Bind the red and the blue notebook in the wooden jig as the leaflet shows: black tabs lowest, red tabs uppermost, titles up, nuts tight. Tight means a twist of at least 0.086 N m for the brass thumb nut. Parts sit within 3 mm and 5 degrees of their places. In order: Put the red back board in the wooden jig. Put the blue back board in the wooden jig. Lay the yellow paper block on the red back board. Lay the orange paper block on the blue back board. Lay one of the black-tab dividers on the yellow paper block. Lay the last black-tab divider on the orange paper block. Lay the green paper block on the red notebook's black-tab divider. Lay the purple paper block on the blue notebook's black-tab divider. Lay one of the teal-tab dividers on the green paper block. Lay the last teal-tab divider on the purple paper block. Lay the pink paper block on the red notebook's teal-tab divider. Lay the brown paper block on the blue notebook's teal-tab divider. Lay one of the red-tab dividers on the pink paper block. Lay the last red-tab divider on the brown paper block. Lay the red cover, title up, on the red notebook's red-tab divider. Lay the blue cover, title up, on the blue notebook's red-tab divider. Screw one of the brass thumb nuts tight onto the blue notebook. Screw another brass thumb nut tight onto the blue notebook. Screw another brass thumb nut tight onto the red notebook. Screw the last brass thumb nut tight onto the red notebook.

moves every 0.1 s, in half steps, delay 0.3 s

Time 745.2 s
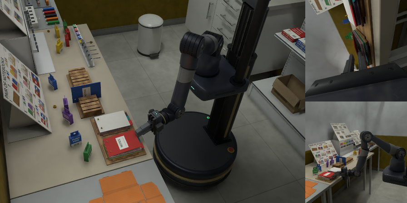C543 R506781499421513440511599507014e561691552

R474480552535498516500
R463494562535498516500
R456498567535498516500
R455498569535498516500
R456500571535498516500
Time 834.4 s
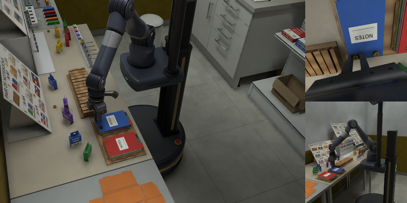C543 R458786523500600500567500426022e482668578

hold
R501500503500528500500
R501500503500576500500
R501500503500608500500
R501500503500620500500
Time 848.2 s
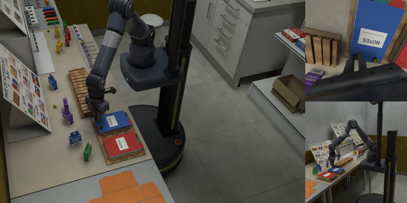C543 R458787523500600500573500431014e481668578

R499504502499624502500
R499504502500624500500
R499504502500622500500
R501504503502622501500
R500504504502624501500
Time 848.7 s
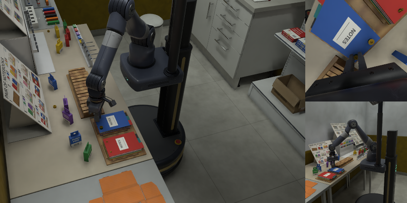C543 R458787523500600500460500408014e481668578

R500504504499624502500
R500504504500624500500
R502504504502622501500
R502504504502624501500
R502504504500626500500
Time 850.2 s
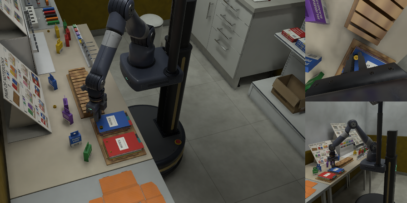C543 R457787523500600500550500587014e481668578

R502506497500624500500
R502506497499598502500
R501504498499550502500
hold
hold
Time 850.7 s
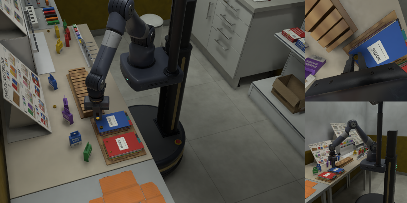C543 R458787523500600500599500489014e481668578

hold
hold
R501504498500504500510
R501504498500504500508
hold
hold
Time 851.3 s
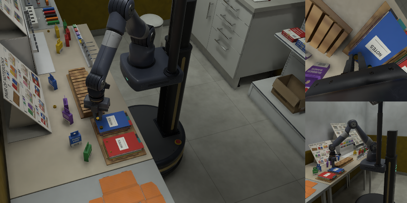C543 R458787523500600500599500484015e481668578

R503504499498476499500
R503504499498434499500
R503504502500404500500
R504504505500396500500
R503506506500394500500
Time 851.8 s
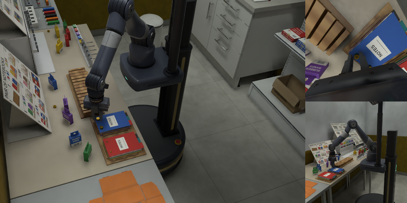C543 R457787523500600500600500497021e481668578

R502506508501392498500
R498504508502392501500
R497504505502390501500
R501504503500394500500
R502506504501392498500
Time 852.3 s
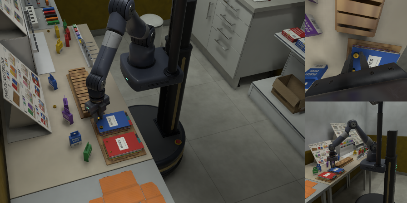C543 R458787522501600500559500581022e481668578

R504504505501392498500
R504504505501392498500
R504504505500416500478
R505504508502458501500
R503504506
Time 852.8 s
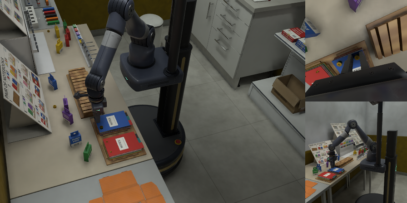C543 R457787522500600499455501589022e481668578

hold
R502504504501524498500
R502504504501566498500
R502504504502598501500
R503504502502608501500
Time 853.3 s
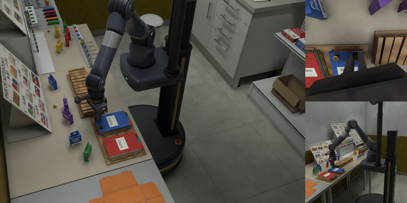C543 R457787523500600500444500583014e481668578

R503504502500612500500
R503504502500610500500
R504504500500608500500
R503504499500610500500
R503504499500588500500
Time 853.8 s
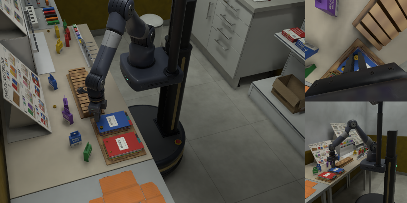C543 R457787523500600500533500594014e481668578

R503504499500546500500
hold
hold
hold
hold
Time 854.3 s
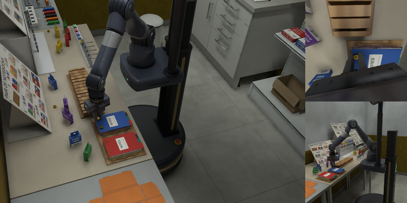C543 R458787523500600500579500561015e481668578

R500504500500548500500
R500504500500592500500
R499504502500608500500
R499504502499602502500
R499504502499566502500
R500504500500528500500
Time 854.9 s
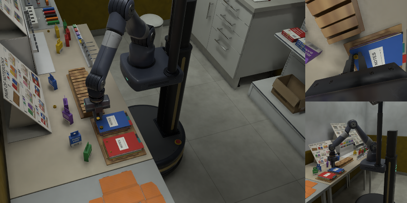C543 R458787523500600500597500524014e481668578

hold
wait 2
R498504503
R498504508
R497504510
R498504508500504500510
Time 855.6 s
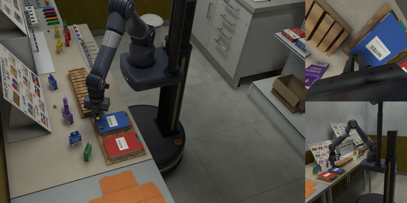C543 R458787523500600500599500487015e481668578

hold
R501504505502502501500
R504504505
R504502505
R505484508500500500500
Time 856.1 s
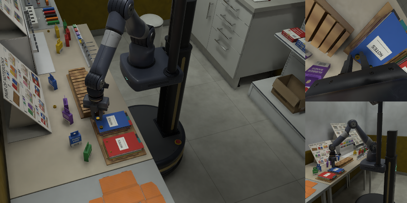C543 R457787524500600499599499486024e481668579

R504466514501496498500
R495454544500488500500
R487458581502482501500
R483462599502478501500
R481466603503476499500
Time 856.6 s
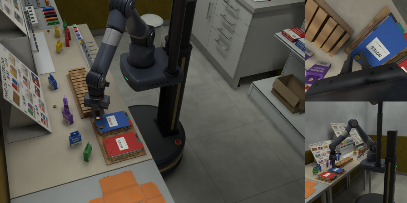C543 R457782526500600500599500488025e482664583

R477468605503476499500
R474470603502476501500
R472472602502476501500
R470474601503476499500
R467476603503476499500
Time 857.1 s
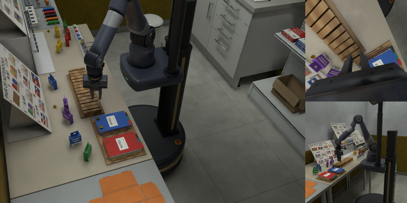C543 R452773552500600501600500510025e484652603

R463480601503476502500
R461482602503476502500
R459484601502476501500
R454488601502476501500
R454490598503476502500
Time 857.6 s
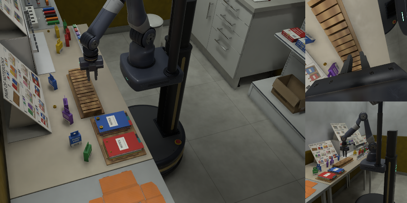C543 R443767580498600503595501532025e487647619

R451494599503476502500
R447494597502476504500
R443496596502476504500
R443500592503476502500
R441502595502476501500
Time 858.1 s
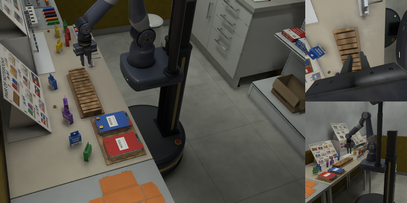C543 R430764607497600503585501553025e487646628

R440502594501476503500
R441502593502476504500
R441504593503476502500
R441504593503478502500
R441504593502478504500
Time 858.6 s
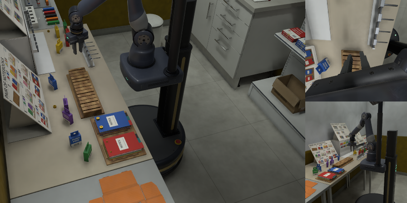C543 R415765632494600503571502571025e478648634

R441502593502476504500
R438502593501476503500
R439504592502478501500
R440504594503478502500
R443502592502476504500
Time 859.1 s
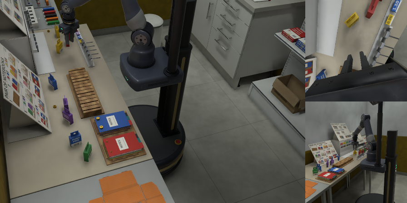C543 R401765654492600503555502584025e469652642

R444502590501476503500
R441504593501476503500
R441504593502476504500
R443502592503478502500
R443502592503478502500
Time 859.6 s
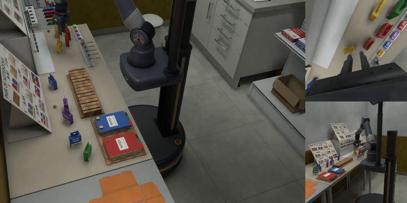C543 R383766682490599502533502594025e454663657

R443504592502476504500
R444504590501476503500
R443510589501478503500
R444522583502480504500
R454548561502484504500
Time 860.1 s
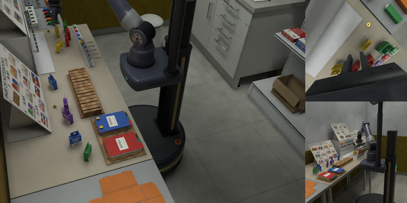C543 R369767704488599501514501599025e445675668

R465570540502490501500
R480566518502496501500
R490550506
R497522498
hold
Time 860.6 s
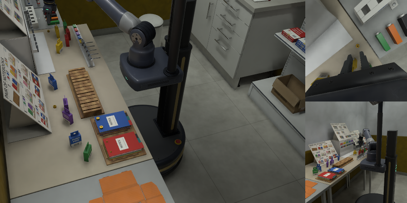C543 R355780723487599499497501600025e433705681

hold
R503498499
hold
hold
hold
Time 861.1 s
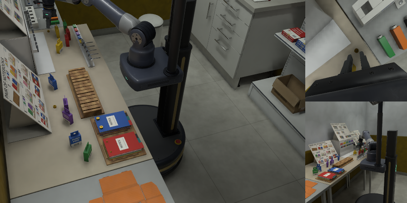C543 R354785724486599500496500600025e432706681

hold
hold
R504498498
R505498496
R502496497
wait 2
R497510501500492500500
R495520501500484500500
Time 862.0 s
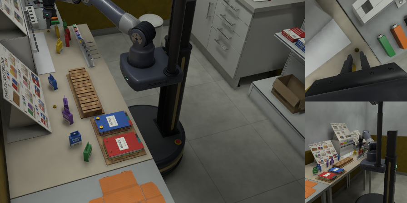C543 R354784723486599500497500600025e433705681

R492528502500480500500
R492528502499478502500
R493532500499486502500
R496526500
R498514499
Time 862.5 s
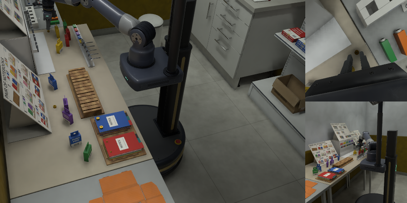C543 R353788724487599498487500599025e431711681

hold
hold
R501498498500500500475
hold
hold
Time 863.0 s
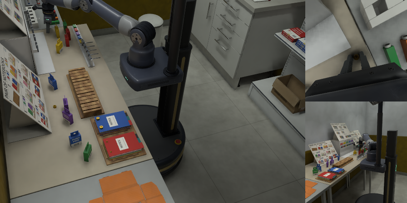C543 R352794724486599497481500598025e430717682

R503498499
hold
hold
hold
R505474499
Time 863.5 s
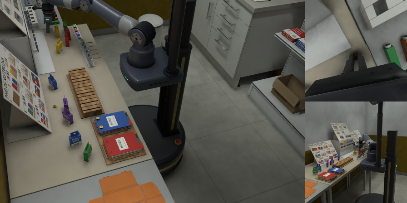C543 R352794724486599497481500598014e430717682

R509448501
R513418501
R519404495501496498500
R528398477500488500500
R536410454500476500500
R546436427500464500500
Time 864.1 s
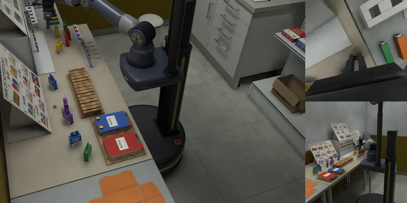C543 R354782724486599497481500598014e433706681

R550466408500456500500
R552486401498454499500
R553492399498452499500
R554494397498450499500
R552494401501450498500
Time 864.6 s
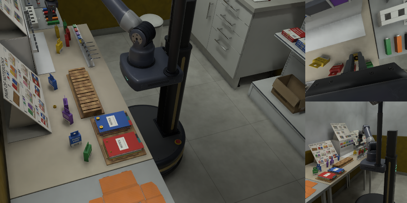C543 R364765707487599494453499588014e443679670

R551496398501450498500
R552496396498450499500
R552496401498452499500
R552498401498450499500
R551498402500450500500
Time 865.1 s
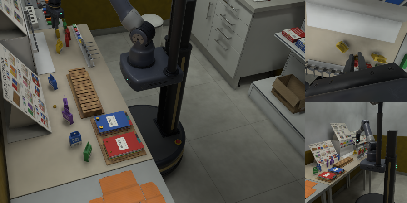C543 R377764682491599490421499561014e451666659

R553498399500450500500
R552498401498452499500
R551500402498452499500
R551500402498450499500
R553502403498450499500
